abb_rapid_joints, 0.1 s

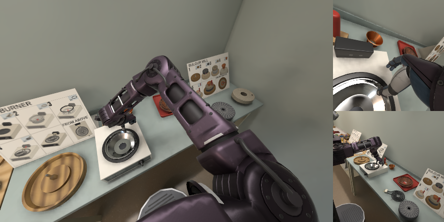R joints 99 5 -130 88 76 -70 133, 524 -18 115, -8 8 -99, 71 -70 -12, 59, tips 12 4 105, 20 75 106, 6 75 106, -8 34 55, -18 34 49. Torso joints 717. Base. Head -29 49. Camera 120 -38 635, 58 -32 -75, -48 -88 0
MoveAbsJ [99.5,4.9,-130.4,88.1,75.6,-69.9,133.4], vmax, fine, tool0;
g_MoveTo 58.6;
Set_thumb [12.5,4.1,104.8];
Set_index [20.3,75.3,105.7];
Set_middle [5.8,75.2,105.6];
Set_ring [-8.5,33.9,55.2];
Set_little [-18.3,33.6,49.2];
Set_torso [716.8];
Set_base [0.0,0.0,0.0];
Set_head [-28.6,48.8];

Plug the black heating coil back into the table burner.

MoveAbsJ [103.5,14.6,-129.5,100.8,69.0,-68.7,132.7], vmax, fine, tool0;
g_MoveTo 63.5;
Set_thumb [12.6,1.6,104.6];
Set_index [20.4,77.1,105.5];
Set_middle [5.7,77.3,105.4];
Set_ring [-8.5,34.0,55.3];
Set_little [-17.9,33.9,49.0];
Set_base [0.0,-0.1,0.0];
